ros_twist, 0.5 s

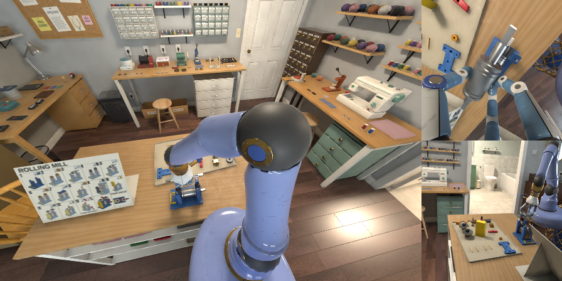R 356 200 177, 16 0 -99, -99 -3 -16, 24, tips 0 -46 146, 4 5 146, -6 5 146. Base. Camera 20 137 784, 69 -12 -72, -17 -98 0

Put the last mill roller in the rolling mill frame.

twist: {linear: {x: -0.025, y: -0.010, z: -0.013}, angular: {x: 0.01, y: -0.01, z: 0.00}}
gripper: {position: 0.032}
thumb: {thumb_x: 0.000, thumb_y: 0.000, thumb_z: 0.000}
index: {index_x: 0.000, index_y: 0.000, index_z: 0.000}
middle: {middle_x: 0.000, middle_y: 0.000, middle_z: 0.000}
cmd_vel: {linear: {x: 0.000, y: 0.000}, angular: {z: 0.000}}
